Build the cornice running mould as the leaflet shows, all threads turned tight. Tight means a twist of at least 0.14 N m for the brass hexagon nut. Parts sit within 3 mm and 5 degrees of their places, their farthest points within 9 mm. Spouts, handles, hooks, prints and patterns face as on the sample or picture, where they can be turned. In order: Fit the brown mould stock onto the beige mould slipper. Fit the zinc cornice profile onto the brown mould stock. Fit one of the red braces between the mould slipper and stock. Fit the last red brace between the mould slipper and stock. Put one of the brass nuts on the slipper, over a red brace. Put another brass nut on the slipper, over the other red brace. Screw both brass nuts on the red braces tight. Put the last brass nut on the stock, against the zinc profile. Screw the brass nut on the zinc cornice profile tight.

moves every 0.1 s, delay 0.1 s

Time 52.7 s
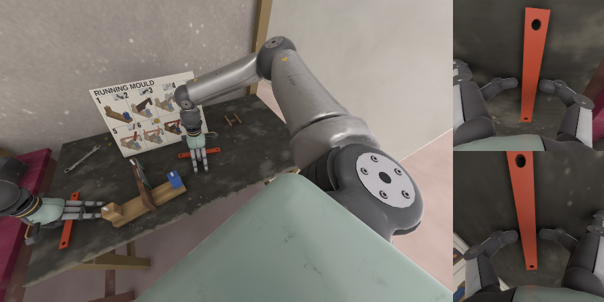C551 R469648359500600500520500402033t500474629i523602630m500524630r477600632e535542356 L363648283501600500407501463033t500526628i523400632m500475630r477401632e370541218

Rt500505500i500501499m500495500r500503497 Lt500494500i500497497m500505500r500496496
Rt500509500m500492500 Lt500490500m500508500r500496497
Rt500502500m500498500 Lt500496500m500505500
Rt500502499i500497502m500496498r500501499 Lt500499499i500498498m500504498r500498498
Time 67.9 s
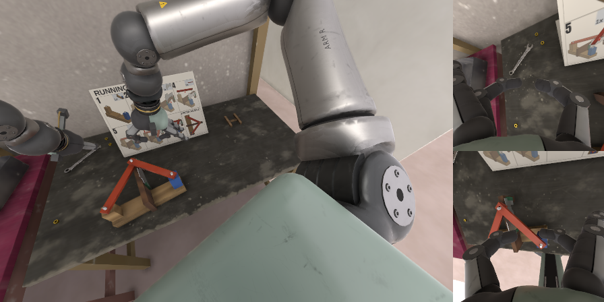C551 R442595336469595510589525537033t500473628i523598633m500524631r477602630e534509345 L371603334452571551587545519020t500520629i523397629m500482630r477398630e384517234

R515476521492530516500
R516476521491530516500
R516476521490529515500
R515475520488528516500i500504496
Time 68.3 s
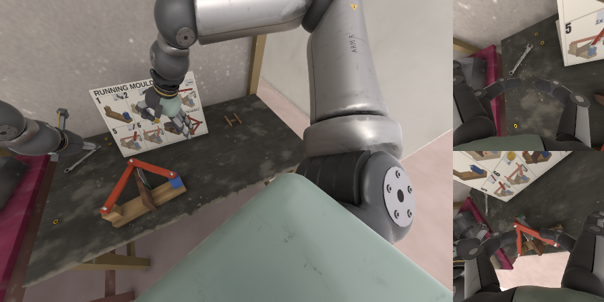C551 R448584346454587517588548491033t500473628i523598633m500524631r477602630e553514348 L371603334452571551587545519020t500520629i523397629m500482630r477398630e384517234

R514476519488527516500e535511498
R513478517488524515500e530510497
R510481514489520513500e524509497
R507485510491515511500i500504496
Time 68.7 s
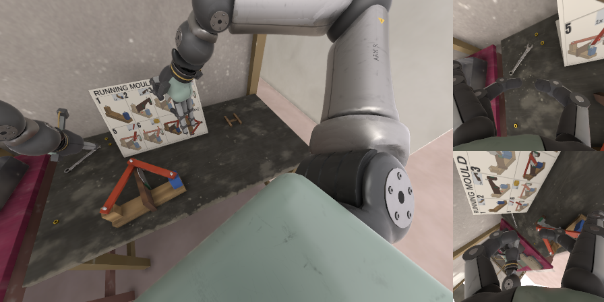C551 R454573356442578523560560447033t500473628i523598633m500524631r477602630e571520347 L371603334452571551587545519020t500520629i523397629m500482630r477398630e383517234

R505489506493512508500 L500500499
R503494502496507505500
hold
Ri500504496
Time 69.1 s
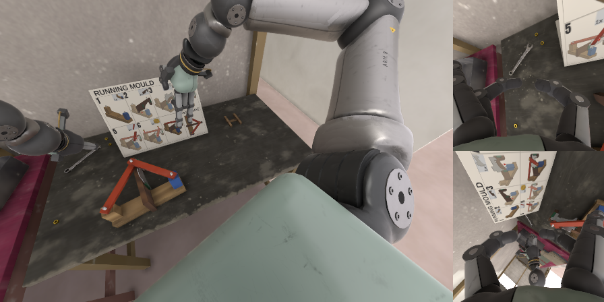C551 R456570358437574525544560434033t500473628i523598634m500524631r477602630e575522346 L371603334452571551587545519020t500520629i523397629m500482630r477398630e383517234

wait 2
R500499499
hold
R499499498i500504496
hold
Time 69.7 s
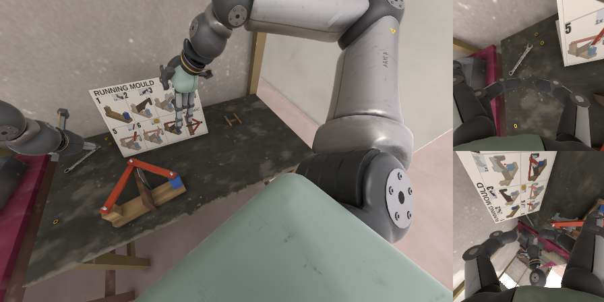C551 R456570358437574525545561434033t500473628i523597634m500524631r477602630e575522346 L371603334452571551587545519020t500520629i523397629m500482630r477398630e383517234

hold
hold
Ri500504497 B502502500
B510506500
B520513500
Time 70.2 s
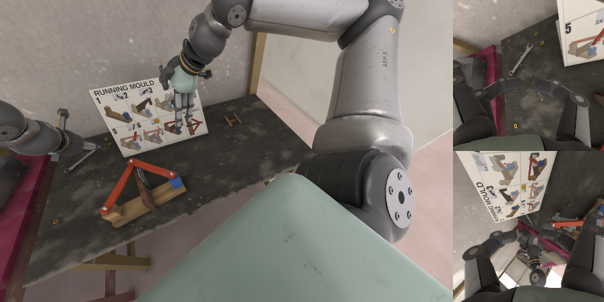C551 R456569358437574525544561434033t500473628i523598634m500524631r477602630e573522347 L371603334452571551587545519020t500520629i523397629m500482630r477398630e382517234

Ri500504496 B531520500
Ri500504497 B539525500
L497501499500500500500 B546529500
B550532500
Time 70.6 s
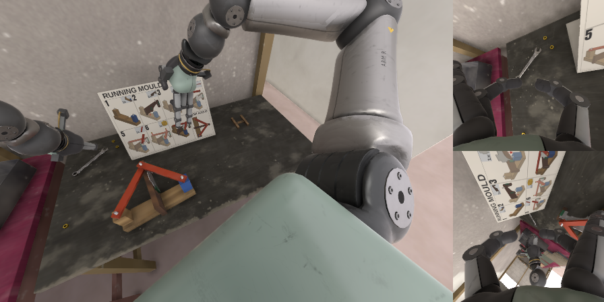C551 R455570359437574525545561434033t500473628i523600632m500524631r477602630e572522347 L370603334452571551587545519020t500520629i523397629m500482630r477398630e382518234

B552533500
B551533500
B548531501
B542528501
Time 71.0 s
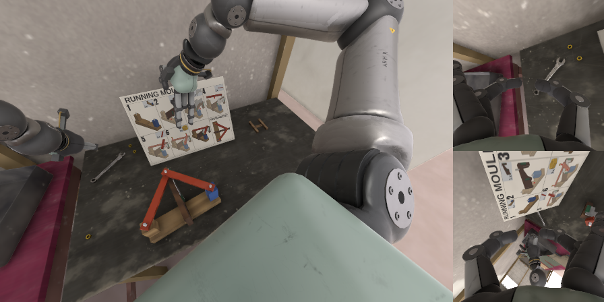C552 R456570358437574525545561434033t500473628i523603629m500524631r477602630e574522346 L371603334452571551587545519020t500520629i523397629m500482630r477398630e384517234

L501498498 B536523500
B527518500
B518511500
hold
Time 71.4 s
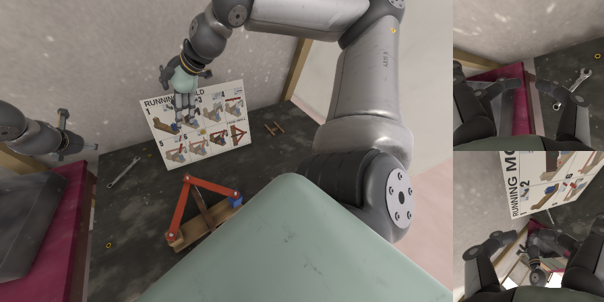C552 R456570358438574525545560434033t500473628i523603629m500524631r477602630e575522346 L372603334452571551587545519020t500520629i523397629m500482630r477398630e384517233

hold
hold
hold
hold
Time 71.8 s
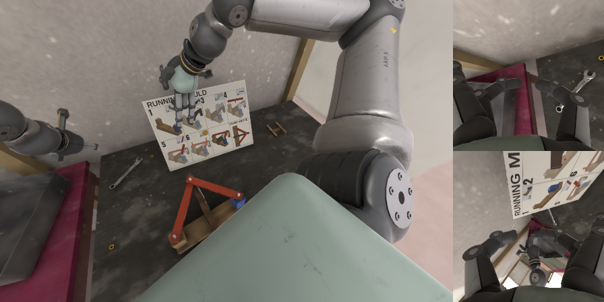C551 R456569358437573525544561434033t500473628i523603629m500524631r477602630e574522346 L371602334451571551587546519020t500520629i523397629m500482630r477398630e383517234

hold
hold
hold
hold
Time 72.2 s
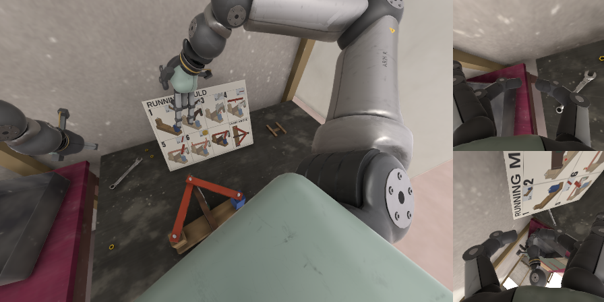C552 R456570358437574525545560434033t500473628i523603629m500524631r477602630e575522346 L371603334452571551587545519020t500520629i523397629m500482630r477398630e384517234

hold
Rt500502501m500498500 L505504501500501496500
Rt500505501m500495500 L510511504500501492500
Rm500495500 L516517507499502489500
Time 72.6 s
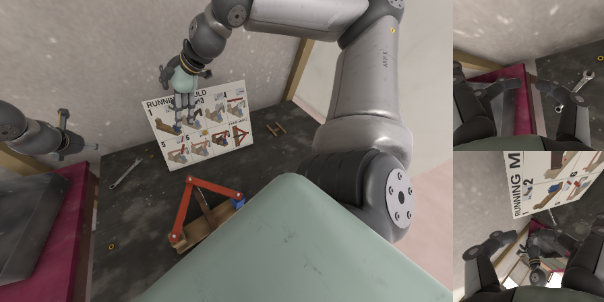C551 R456570358437574525545561434033t500474629i523603629m500524631r477602630e574522346 L372604334453572551588544519020t500520629i523397629m500482630r477398630e383518234

Rt500504500m500495500 L521520511498503487500
Rt500503500 L526525516497503485500
Rt500498499m500499499 L531529521495503485500
Rt500501499i500498502m500496498 L533532526493504486500
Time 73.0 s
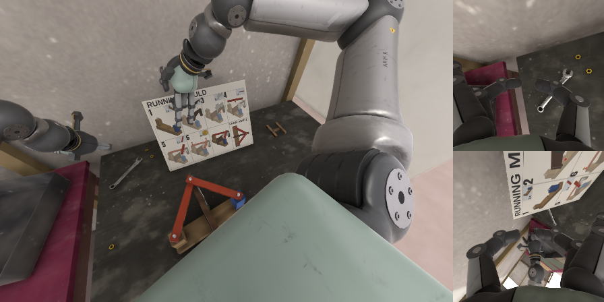C551 R456570358437574525545561434023t500478629i523603629m500519631r477602630e574522346 L381613340469581550595527515020t500520629i523397629m500482630r477398630e383524238

Ri500499500m500499500 L533532529491505488500
Rt500501500i500499500m500499500 L531532530490504490500
Rt500504498i500498502m500496498r500499501 L529532529489504492500
Rt500502500i500502499m500501500r500500499 L524530526489503494500
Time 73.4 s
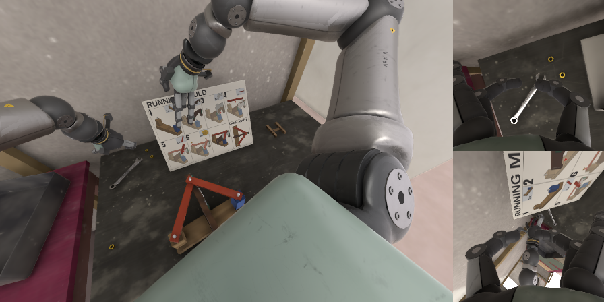C552 R456570358437574525545561434021t500478629i523601630m500517630r477602630e574522346 L397629353490592538599509506020t500520629i523397629m500482630r477398630e396537259

L519527522489502496500
L513523515491501497500
Rm500502501r500504496 L508518509493501498500
Rr500504496 L503509504
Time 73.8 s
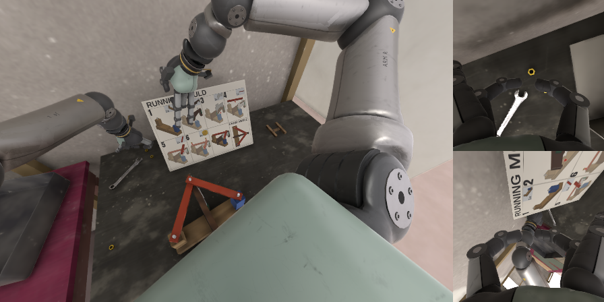C552 R456570358437574525545561434019t500480629i523603629m500517630r477599633e574522346 L405641361497597523600503502020t500520629i523397629m500482630r477398630e415549273

Rr500504496 L501502500499500500500
Rr500504496
Rr500504496
Rr500504496
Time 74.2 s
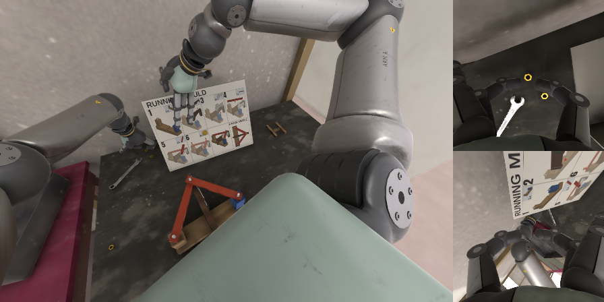C552 R456570358437574525545561434020t500480629i523603629m500518630r477599633e574522346 L405643363498598521600502501020t500520629i523397629m500482630r477399630e418550275

hold
L500498497
hold
Rr500504496
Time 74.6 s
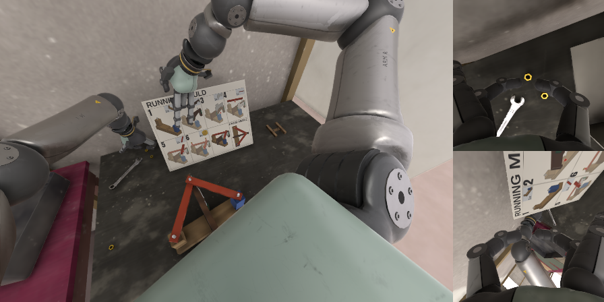C552 R456570358437574525545561434020t500480629i523603629m500518630r477598633e574522346 L405643363497598521600502501020t500520629i523397629m500482630r477399630e418550274

hold
hold
L500500498500502500500t500499500m500501500r500499499
Rr500504496 L500501498500505500500t500497499i500503503m500505498r500501500
L500501498500507500500t500499500i500500501m500501500r500499499
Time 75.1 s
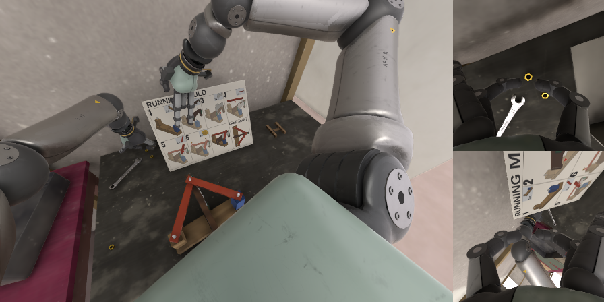C552 R456570358437574525545561434020t500480629i523603629m500518630r477598633e574522346 L405643363498598521600502498018t500519629i523398629m500483630r477399631e418550275

L499501499500507500500r500497497
L499502499500507500500i500499499r500496496
Rr500506494 L500502499500507500500m500499501
L499502498501507500500r500496496
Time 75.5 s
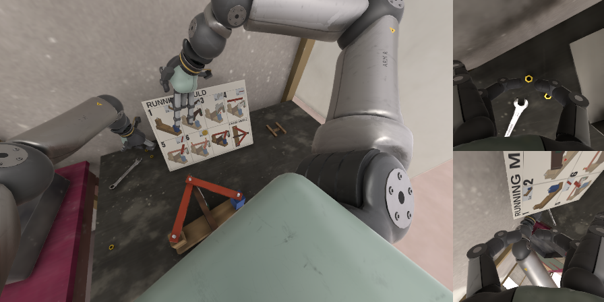C552 R456570358437574525545561434020t500480629i523603629m500518630r477598633e574522346 L405644363500598520599502488017t500518629i523399631m500484630r477400632e419551275

Rr500504496 L500502498501506500500i500498498r500496496
Rr500504496 L499505498r500496496
L500508498500502500500
Rr500504496 L500508498
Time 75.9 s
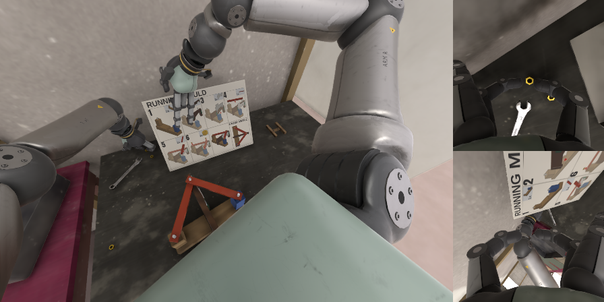C552 R456570358437574525545561434020t500480629i523603629m500518630r477598633e574522346 L405646363501598521598502482018t500518629i523399631m500483631r477401632e419552275

L500505498
L501503497r500495495
L500502497r500495495
Rr500504496 Lr500495495
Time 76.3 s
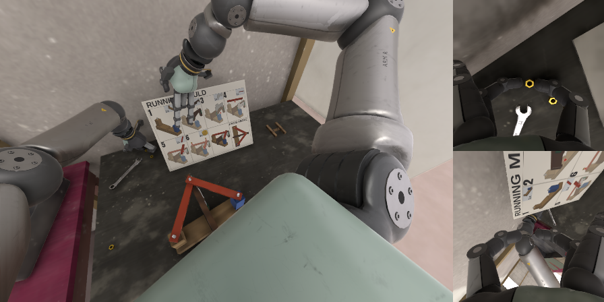C552 R456570358437574525545561434020t500480629i523603629m500518630r477598633e574522346 L405648364501598521598503481017t500518628i523399631m500483631r477399631e420554276

Lt500501501r500495495
Lt500499501i500498498m500502500r500498498
Lt500496501m500505500r500499499
Rr500506494
Lt500496501m500505500
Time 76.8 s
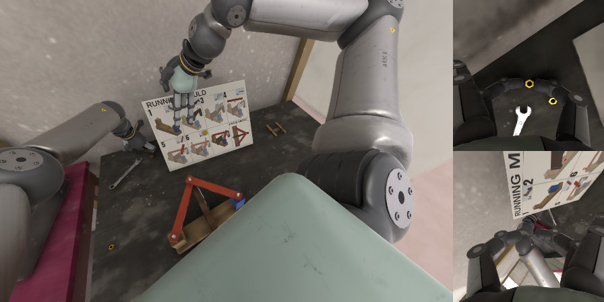C552 R456570358437574525545561434020t500480629i523603629m500518630r477598633e574522346 L405648364502598521598503481013t500516628i523400631m500486631r477398630e420554276

Rr500504496 Lt500497501
Rr500504496 Lt500501500m500502499
Lt500499499i500499499m500505497r500501501
Rr500504496 Lt500498497i500503503m500508495r500505504
Lt500497498i500506505m500507496r500508506
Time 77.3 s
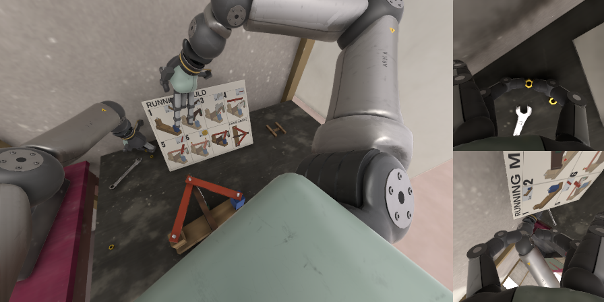C552 R456570358437574525545561434020t500480629i523603629m500518630r477598633e574522346 L404648364501598521598503481008t500515628i523401632m500489630r477399631e420554276

Lt500498500i500506505m500504499
Li500504503
Rr500504496 Lt500497499m500504499
hold
R499500498
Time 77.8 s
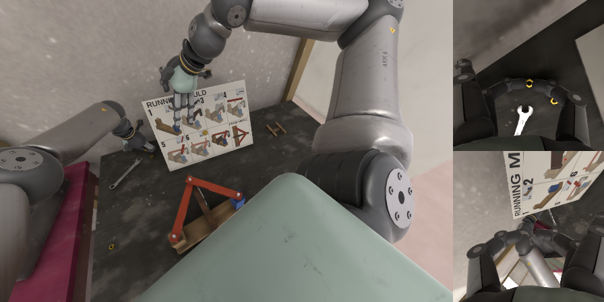C552 R456570358437574525545561434020t500480629i523603629m500518630r477598633e574522346 L404648364500598521598504481008t500515628i523407637m500490630r477403634e420554276

R494505492499501499500 L503501497
R488510484498502498500r500506494 L503498497t500497499i500501500r500502502
R482514479496506496500 L502495496
R479517477493511494500 L500491496t500496498i500502501m500505497r500501501
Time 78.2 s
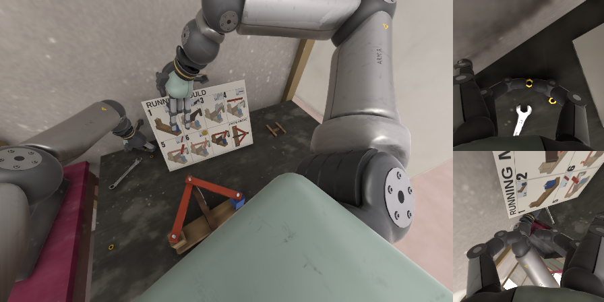C552 R451574353441576525543557430020t500480629i523603629m500518630r477599633e566519347 L404647364500598521598504481008t500514628i523408637m500490630r477405636e419553275

R476520474491516492500r500504496 L500486497t500495498i500506504m500507497r500502501
R475522472490519491500e434479496 L499482497t500496498i500507504m500505497r500503502
R473523472490521491500e431483492 L498480494503499497500t500497499m500503499r500502501
R473524473490523492500e430484485 L494476490506499495500i500503501r500503502
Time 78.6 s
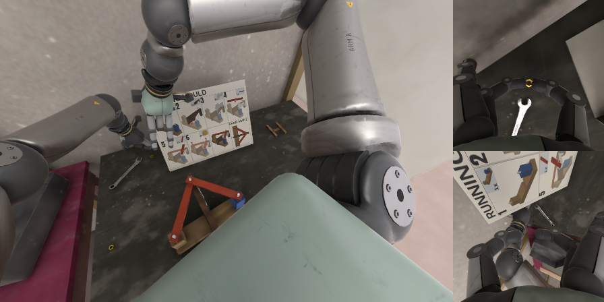C552 R441583342458587527528541413020t500480629i523603629m500518630r477599633e539510346 L404640363503597522598502481007t500514629i523414641m500489631r477408638e415547273

R472525474491525493500e433485479 L489469484508499493500i500499500m500504498
R473526477491526493500r500504496e435486472 L485463478510498492500i500498499
R475525480492528494500e440496473 L481458471511497491500i500499500m500505497r500502501
R476525483493530495500e443502472 L478454466511497490500m500504498
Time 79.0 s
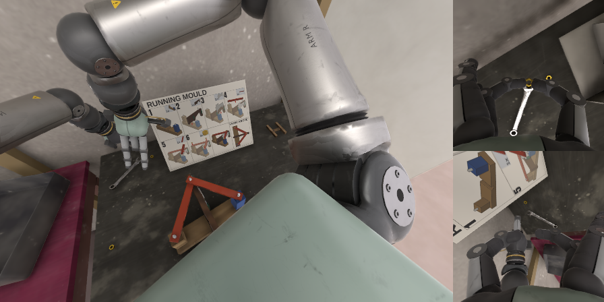C552 R431594334476593527501528404020t500480629i523603629m500518630r477598633e519505338 L400628357511593534598495483007t500514629i523414641m500489631r477410639e399539261

R477526486493531496500e448511475 L477453463511497489500t500497498i500501501m500505497
R478525490494532498500r500504496e454515476 L477455462511497489500i500503501m500506497r500503502
R481525495495533499500e459518478 L477457460511497490500t500496498i500503502r500505503
R483524499495534500500e464524483 L478457459510497490500t500495497i500504502m500507496r500505503
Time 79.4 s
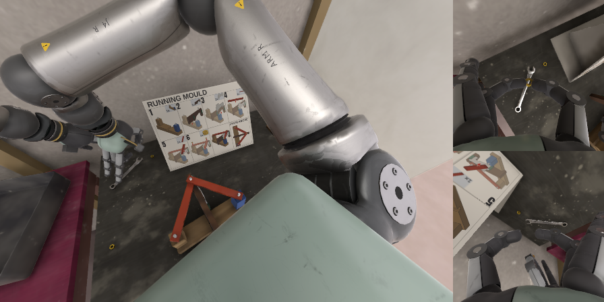C551 R421605329493597525458520412020t500480629i523603629m500518630r477598633e496508327 L390608342522584550598483487007t500514629i523415642m500489631r477413641e379532234

R485524503495535501500e470528488 L479457457509496490500i500505502m500508496r500504502
R488524508496536502500r500504496e474526488 L481458456509496490500i500503501r500503501
R490523512496536503500e481525493 L486460453509496491500i500503501m500509496r500503501
R492522517496535504500r500506494 L491463451507494492500i500502501r500503501
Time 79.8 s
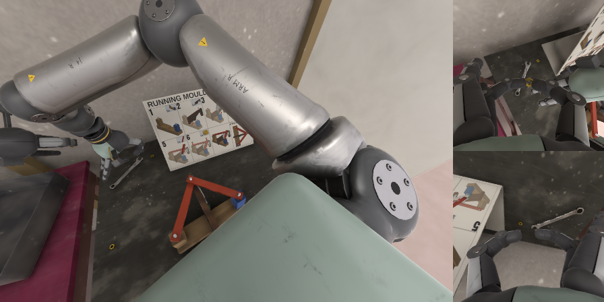C551 R415616331505598518418514445020t500480629i523603629m500518630r477598633e484518321 L381590323529572563595471489007t500514629i523420644m500489631r477418643e370532205

R496522521495534505500 L508473452503492495500r500504502
R499522526495534506500 L526488457499491498500
R502523530495532506500r500504496 L541507476494492503500t500496498m500507496
R504524531495530505500 L549522494490494508500m500506497
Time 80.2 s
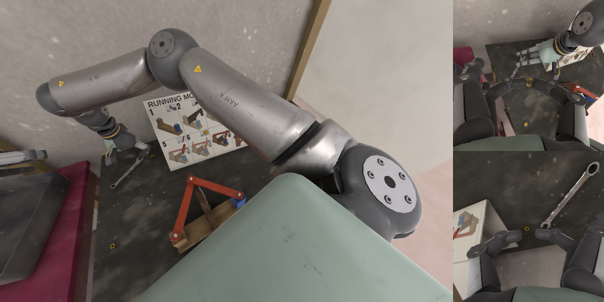C551 R413626341505600508400506492020t500480629i523603629m500518630r477599632e480531324 L386581304525568569594466500007t500514629i523422645m500490631r477422645e371535180

R505526530495525505500 L547529506489495509500t500497498i500498499m500505497r500498499
R505526526496518504500 L540527510490496509500i500496498r500496498e499483543
R504525517497510503500 L532522509492498507500t500498499i500494497m500503498r500493496e502483542
R503521508r500504496 L523515507495499506500i500492496r500492496
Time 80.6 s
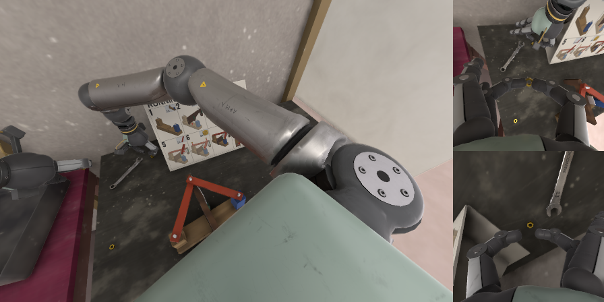C552 R414638352501600500403501525020t500480629i523603629m500518630r477598633e482542328 L404593306511580559597479510007t500514629i523420644m500490631r477420644e370530190

R503513503 L513509502497499503500i500493496r500492496
L505502500i500494497r500494497
R501499498501500500500
Rr500504496
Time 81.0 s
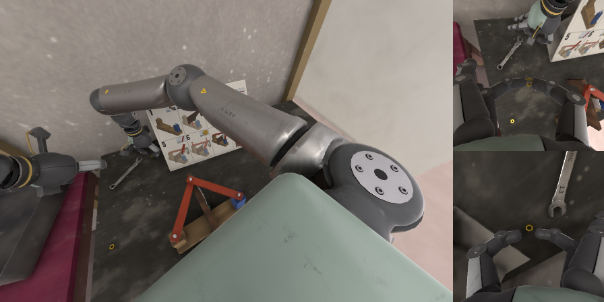C551 R414643354500600500403500526020t500480629i523603629m500518630r477598633e482547329 L408596307507582556598483512007t500514629i523411639m500489631r477411640e371527200

Li500499499r500498499
hold
hold
R503499500r500506494 L503499501i500499499r500498499
L503499502
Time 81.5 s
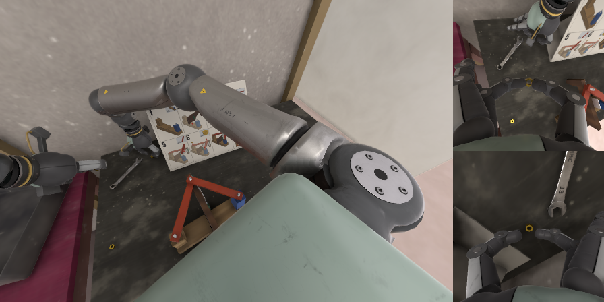C551 R415643354500600500403500526020t500480629i523603629m500518630r477598633e482547329 L408596307507582556598483512007t500514629i523410639m500489631r477409638e371527200

R503499500 L503499502r500497498
Rr500504496 Lr500497497
hold
hold
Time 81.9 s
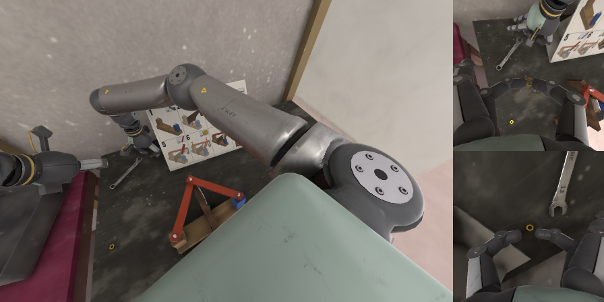C551 R415643354500600500403500526020t500480629i523603629m500518630r477599633e482547330 L408596308507582556598483512007t500514629i523410638m500489631r477407637e371527200

R502500500500502500500t500501500m500499500r500504497
R502502500500505500500t500503499i500498502m500495498r500502498
R501503500500507500500t500501500i500499500m500498500r500504497
R501503500500507501500m500500501
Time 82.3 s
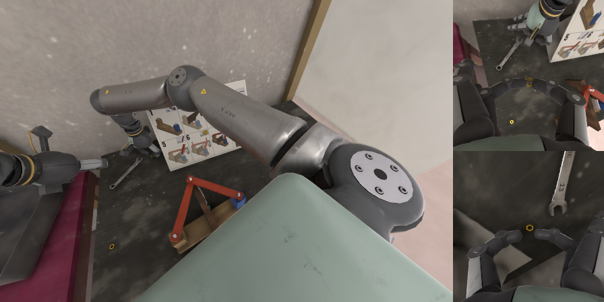C551 R415644354500600500405500531017t500481628i523602630m500516630r477600631e482547329 L408596308507582556598483512007t500514629i523410638m500489631r477409639e371527200

R501503500500506501500i500501499m500502501
R501504501500506500500i500504496
R501506500500505500500i500504496
R501508499i500504496
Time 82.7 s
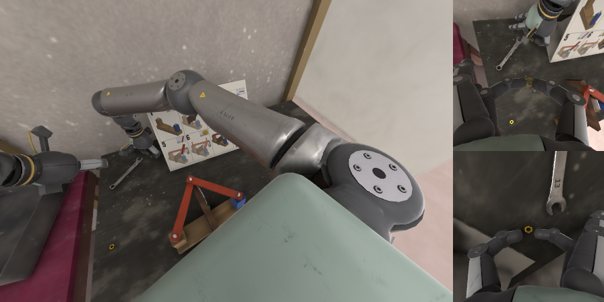C551 R414646354500600500408500540018t500481629i523600632m500517631r477602629e481550328 L408596308507582556598483512007t500514629i523410638m500489631r477409639e371527200

R502508500i500502498
R502506500
R502503500
Ri500500499
